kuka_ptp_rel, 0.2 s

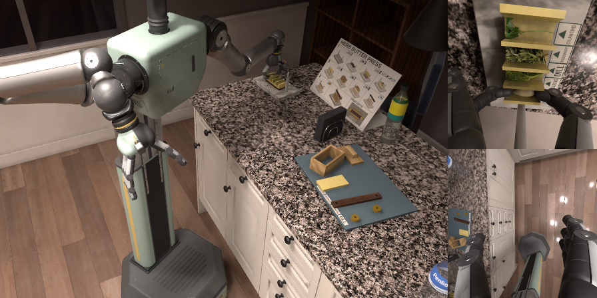R joints 40 114 -5 139 -75 26 -104, 379 -384 451, 43 8 -90, -38 -89 -26, 126, tips 0 -75 145, 23 74 147, 0 74 147, -23 74 147. L joints -6 40 94 54 -1 -92 -24, 14 852 46, -5 3 -100, -37 -93 -1, 31, tips 0 26 129, 23 -98 133, 0 -23 130, -23 -99 132. Torso joints 923. Base. Camera 977 -928 1187, -45 63 -63, 81 59 1

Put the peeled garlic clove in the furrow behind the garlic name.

L: PTP_REL {A1 -0.01, A2 0.05, A3 0.02, A4 -0.18, A5 0.00, A6 0.12, A7 -0.01}
L: GRIP(30.3)
L: SET_index({index_x 0.0, index_y 1.8, index_z 1.6})
